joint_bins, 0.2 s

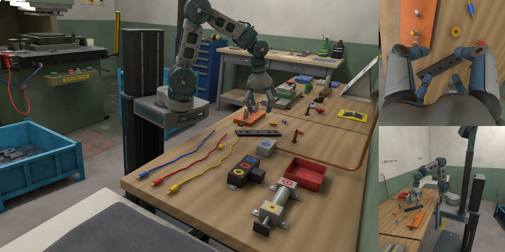R joints 25 -78 2 121 -4 44 74, 414 233 117, 10 21 -97, 95 -31 3, 84, tips 0 -52 157, 51 0 157, 0 51 157, -51 0 157. Torso joints 576. Base. Camera 1023 -812 492, -66 65 -39, 68 73 5

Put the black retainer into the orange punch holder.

125 132 130 127 133 133 153 134 128 128 128 128 128 128 128 128 128 128 128 128 128 128 128 128
